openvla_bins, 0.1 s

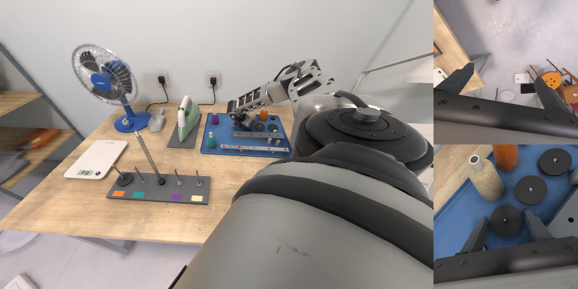R 167 -108 807, 44 22 87, 72 49 -49, 67. L -510 186 -10, 0 71 71, -63 55 -55, 110. Base. Head -51 45. Camera 520, 0 -71 -71

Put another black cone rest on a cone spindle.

128 128 128 128 128 128 63 128 128 128 128 128 128 255 128 128 128 128 128
